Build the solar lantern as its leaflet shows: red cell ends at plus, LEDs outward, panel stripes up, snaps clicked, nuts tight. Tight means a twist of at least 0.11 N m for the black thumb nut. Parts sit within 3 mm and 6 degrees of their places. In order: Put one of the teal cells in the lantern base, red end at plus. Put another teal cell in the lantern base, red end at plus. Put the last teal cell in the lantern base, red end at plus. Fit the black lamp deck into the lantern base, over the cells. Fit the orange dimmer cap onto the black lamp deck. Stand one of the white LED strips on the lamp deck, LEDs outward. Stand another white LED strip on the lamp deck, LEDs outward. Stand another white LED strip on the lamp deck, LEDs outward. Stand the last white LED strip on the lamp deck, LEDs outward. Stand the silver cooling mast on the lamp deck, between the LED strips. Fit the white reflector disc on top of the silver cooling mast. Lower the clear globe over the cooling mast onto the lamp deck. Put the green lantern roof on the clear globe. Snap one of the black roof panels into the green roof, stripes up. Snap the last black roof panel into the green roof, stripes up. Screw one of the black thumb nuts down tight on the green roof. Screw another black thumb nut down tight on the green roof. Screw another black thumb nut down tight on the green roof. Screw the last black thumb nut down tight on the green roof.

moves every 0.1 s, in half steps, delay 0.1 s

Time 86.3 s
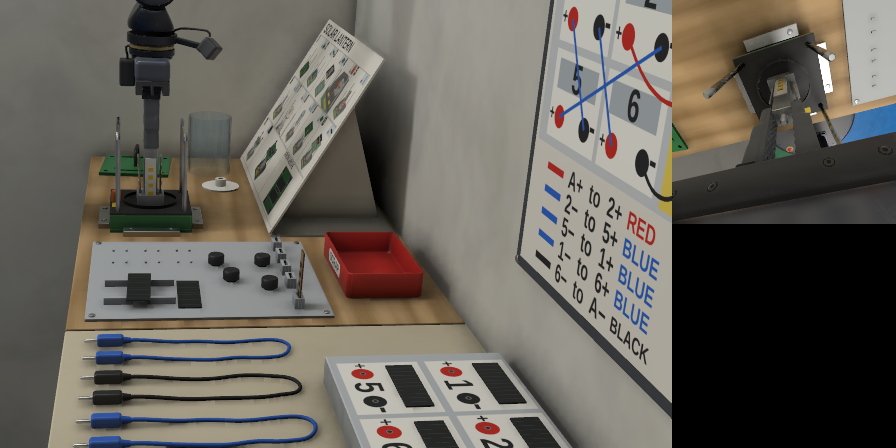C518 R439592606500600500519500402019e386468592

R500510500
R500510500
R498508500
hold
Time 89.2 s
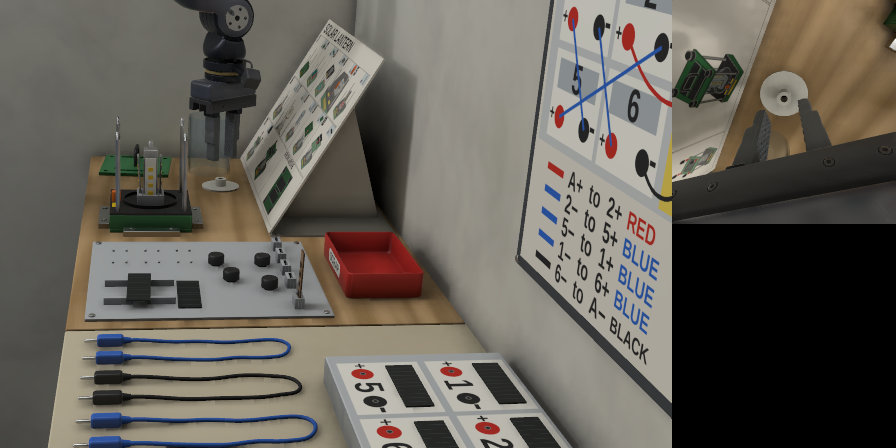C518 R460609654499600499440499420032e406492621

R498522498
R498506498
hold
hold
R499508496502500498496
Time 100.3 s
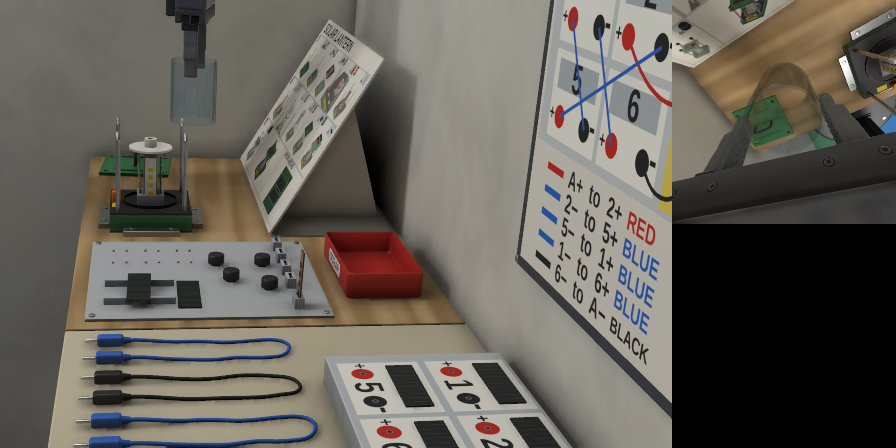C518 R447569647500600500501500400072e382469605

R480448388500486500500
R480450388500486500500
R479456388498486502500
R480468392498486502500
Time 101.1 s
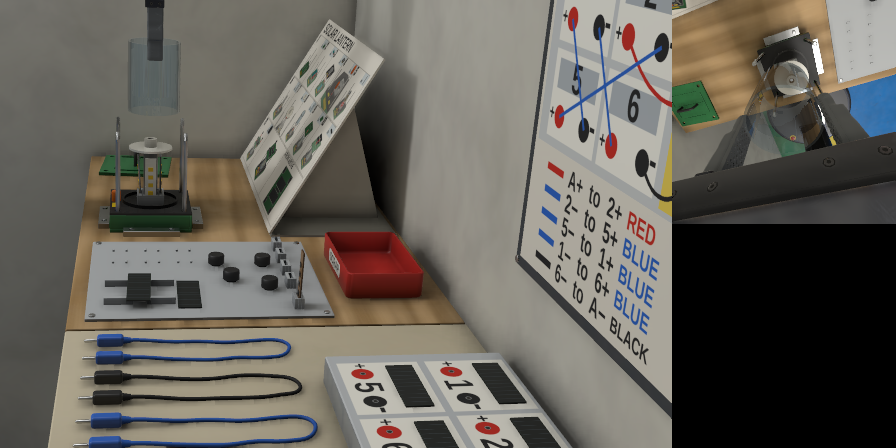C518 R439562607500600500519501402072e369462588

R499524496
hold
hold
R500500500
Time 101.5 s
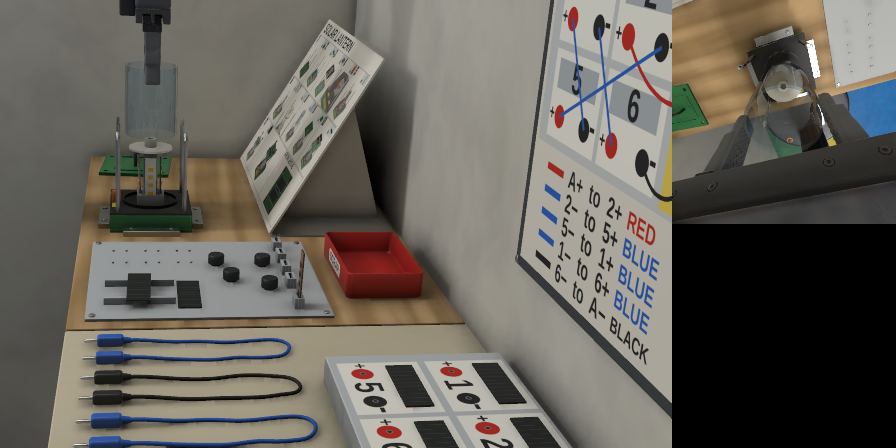C518 R439566606500600500519500402072e370462588

R500502500
R500518500
R498536502
R500554502502498498500
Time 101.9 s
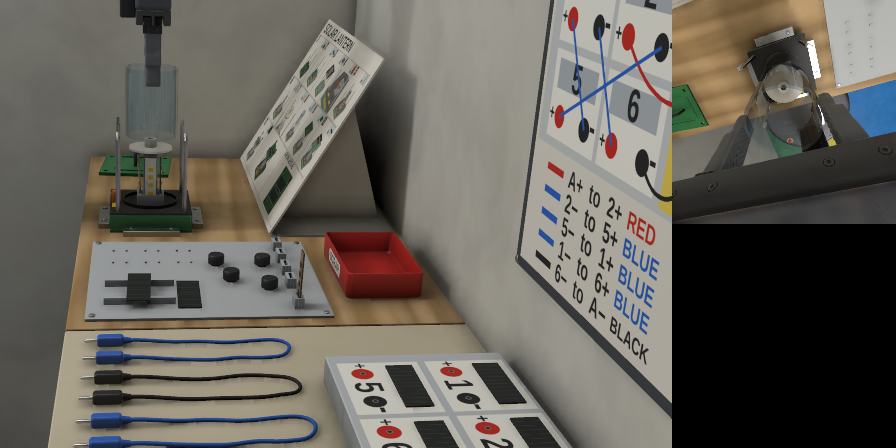C518 R439569606500600500519500402072e372463589

R500564500
R498568498500500500500
R500564498
R500552500
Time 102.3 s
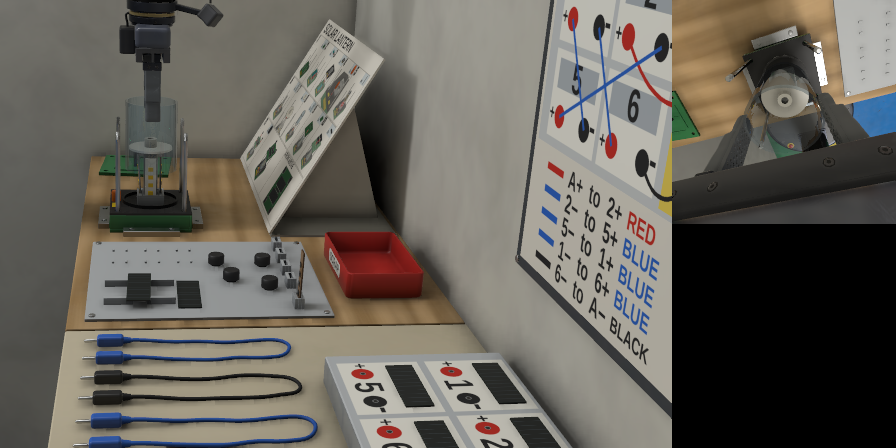C518 R439583606500600501519501402072e381466591

R500536500
R498518498
hold
hold
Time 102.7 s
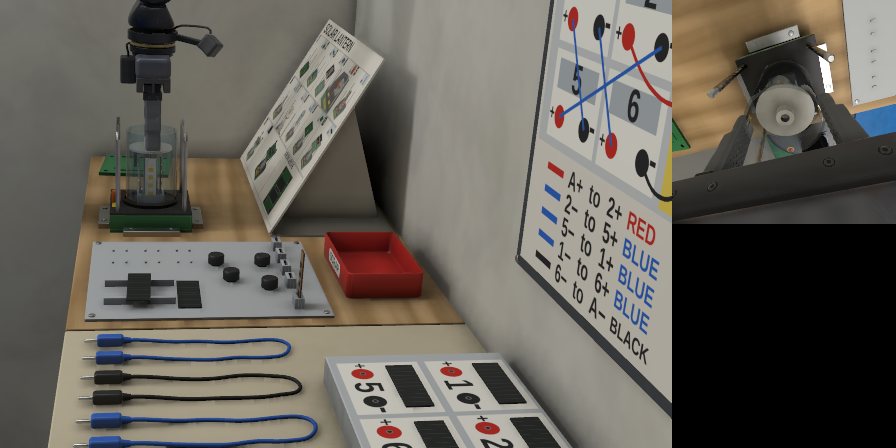C518 R439590606500600500519500402072e385468592

hold
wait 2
R500498502
hold
R498500500
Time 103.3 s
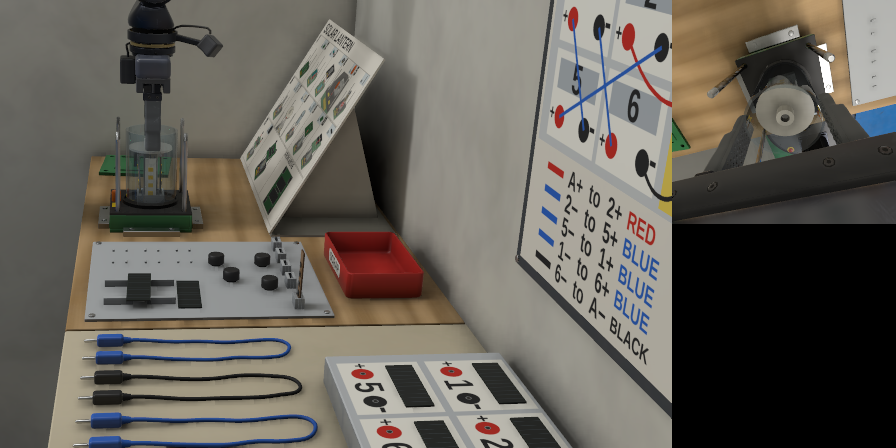C518 R439590606500600500519500402072e385468592

hold
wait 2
R500504498
R498508498
R498510498
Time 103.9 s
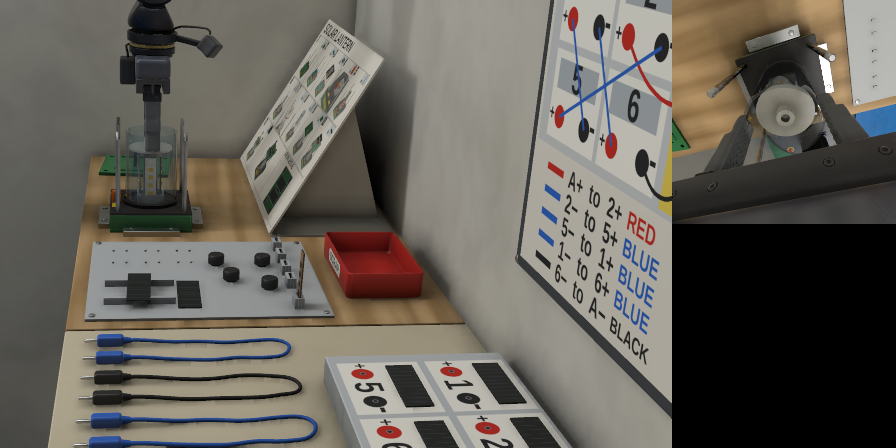C518 R439591606500600501519501402072e385468592

R500498500
R500498500
hold
hold
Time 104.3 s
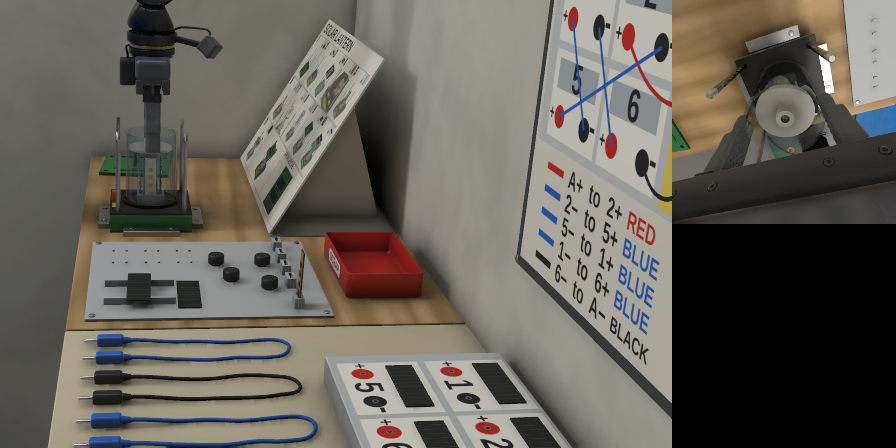C518 R439591606500600500519500402072e385468592

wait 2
R500496500
hold
R498496500
hold
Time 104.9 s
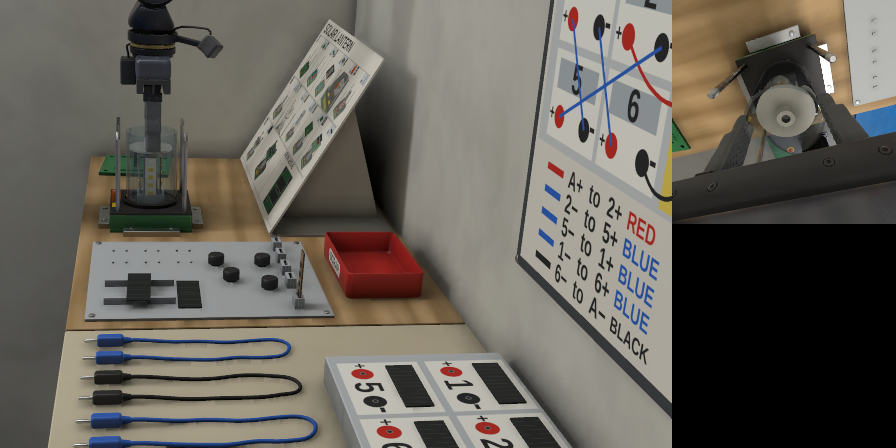C518 R439590606500600501519500402072e385468592

hold
R500498498
R500500498
R498504498
R498508498
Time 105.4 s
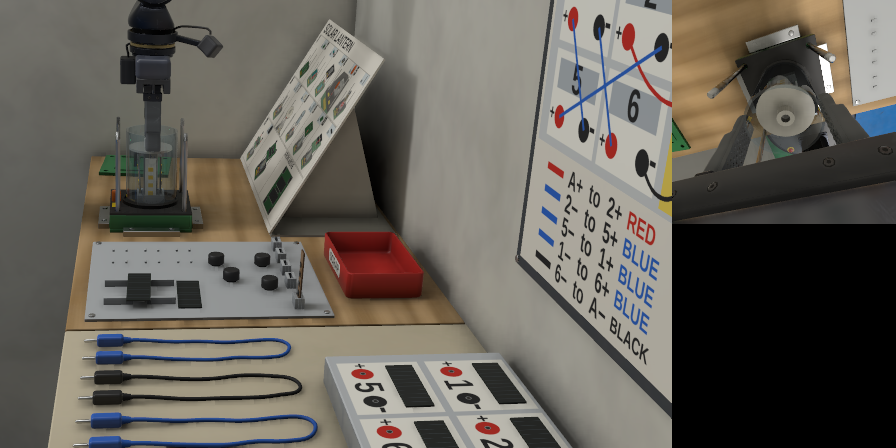C518 R439591606500600501519500402072e385468592

R498510498
R500508498
hold
hold
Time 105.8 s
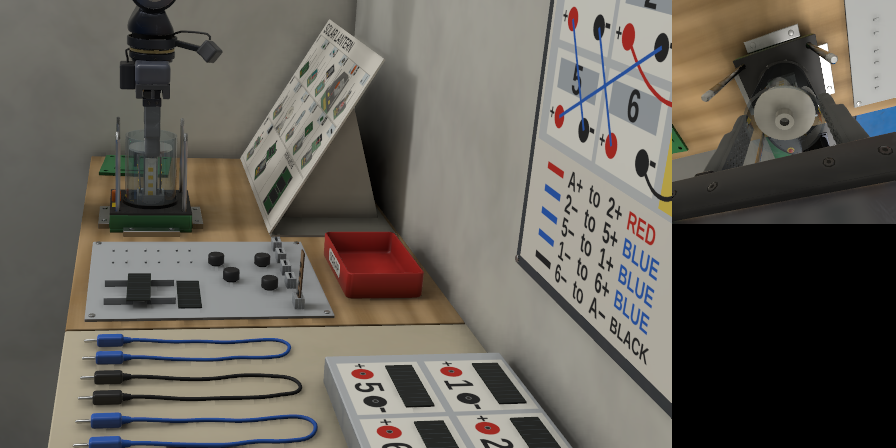C518 R439592606500600501519501402072e386468592

R498502498500500500512
hold
hold
hold
hold
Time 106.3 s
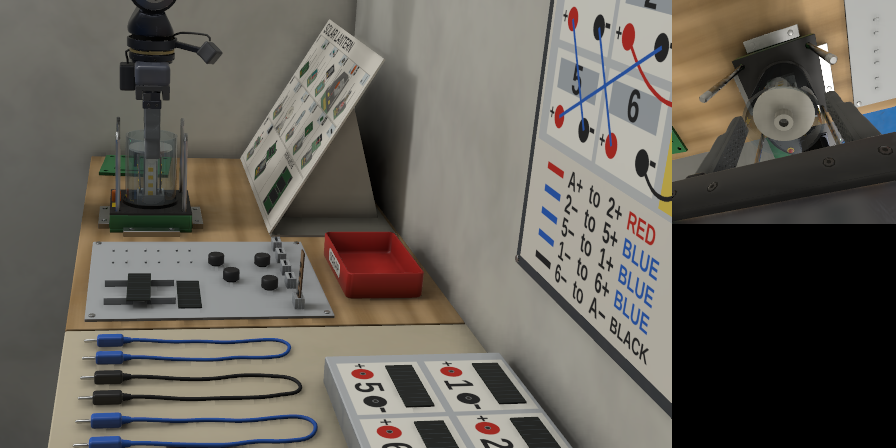C518 R439592606500600501519501402084e387468592

hold
R500470500
R497444508500496500460
R488442541500476498460
R478462578500452500460
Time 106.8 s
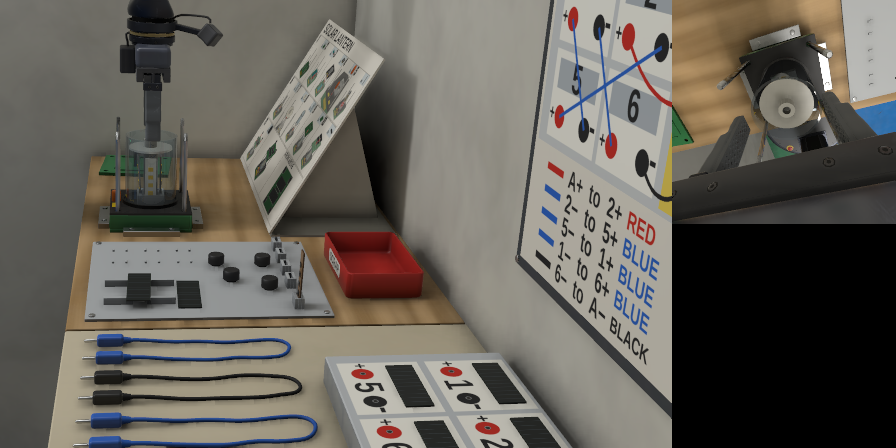C518 R438584610501600501527501404071e380466592

R472490603500436500460
R469516615500430500460
R466526620500428500500
R465526622500426500500
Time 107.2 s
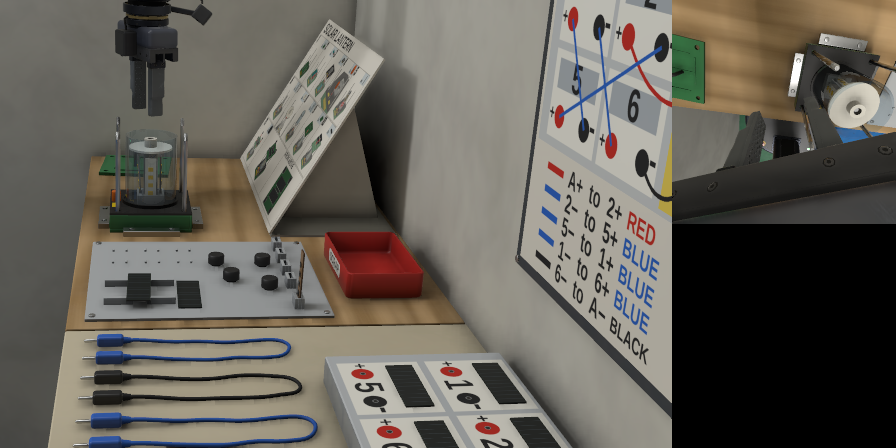C518 R432585634500600500570500429035e379467602

R466526620502426500500
R468528621502426502500
R468530621500426500500
R468534617500428500500
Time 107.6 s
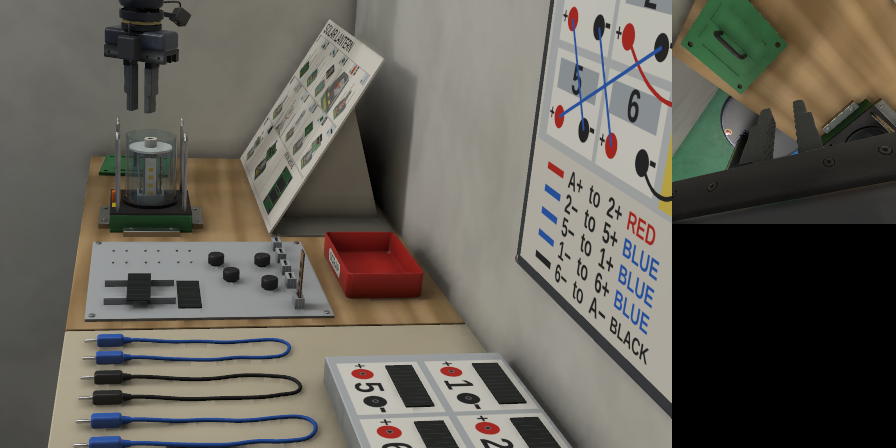C518 R425591660500600499597500477022e382473617

R474550593502442500500
R482568568502458500500
R490566537502476500500
R496552514502490500500
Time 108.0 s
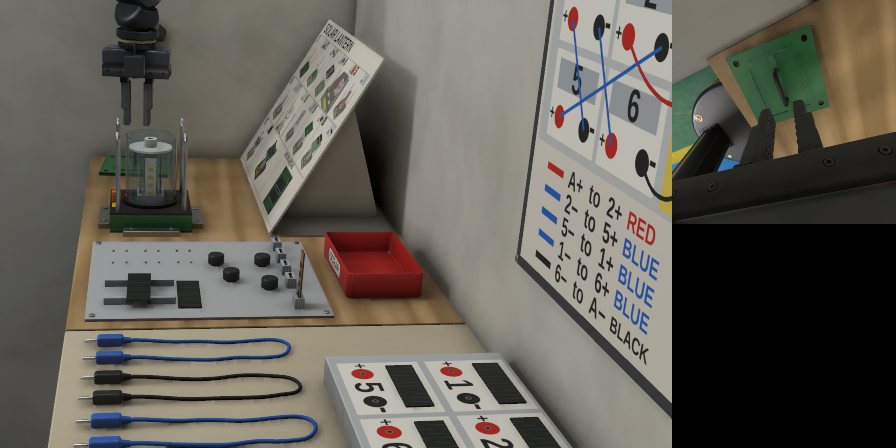C518 R420603676500600499600500510022e385482631

R498528500
hold
hold
hold
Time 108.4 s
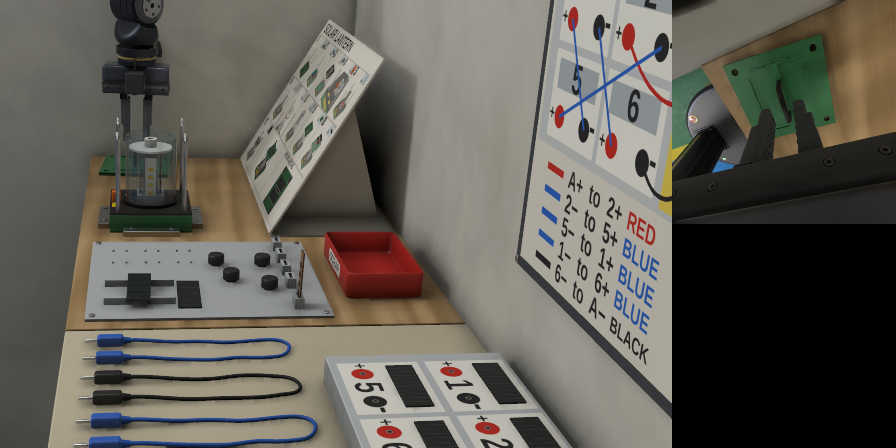C518 R420607676500600500599500511022e386484632

R500516498500500500496
R500532498
R500536498
R500528498
R500516498
